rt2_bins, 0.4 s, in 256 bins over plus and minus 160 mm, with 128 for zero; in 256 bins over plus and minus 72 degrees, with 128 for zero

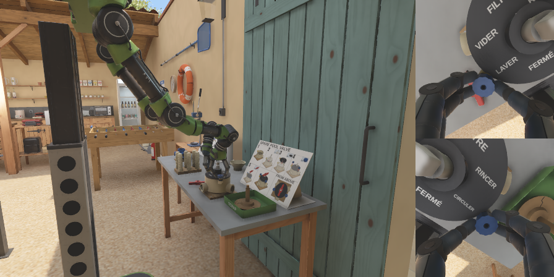R 573 -83 927, 6 -7 -100, 74 -66 9, 20, tips 0 -19 145, 12 18 146, -12 19 146. L 575 76 927, 7 6 -100, -71 -70 -9, 21, tips 0 20 145, 12 -18 146, -12 -18 146. Base. Camera 47 -1151 1329, 39 91 -17, 92 -40 -1

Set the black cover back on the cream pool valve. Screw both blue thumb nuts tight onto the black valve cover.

0 128 128 128 128 128 117 244 128 128 128 128 128 128 128 128 128 128 128 128 127 128 118 243 128 128 128 128 128 128 128 128 128 128 128 128
